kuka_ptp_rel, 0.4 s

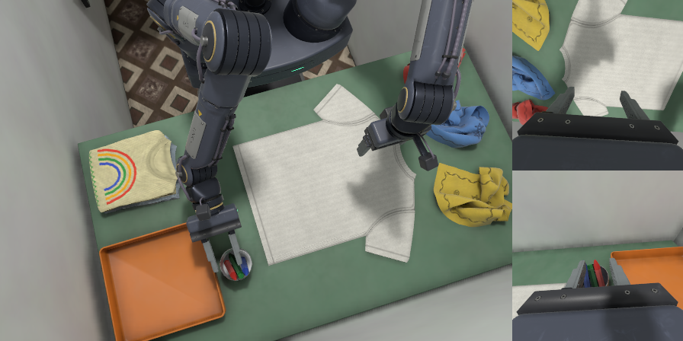R joints -28 60 -54 112 -18 -53 32, 621 -260 117, 92 1 -38, 1 -100 0, 44. L joints -16 30 -3 94 -21 62 24, 477 146 186, 0 0 -100, 0 -100 0, 86. Torso joints 495. Base. Camera 653 -196 984, -24 7 -97, 29 96 0

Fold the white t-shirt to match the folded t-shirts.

R: PTP_REL {A1 -9.13, A2 -10.85, A3 -1.93, A4 7.88, A5 -7.90, A6 15.65, A7 1.67}
L: PTP_REL {A1 -0.94, A2 -4.13, A3 -0.63, A4 11.20, A5 -1.38, A6 -6.43, A7 3.19}
L: GRIP(43.9)
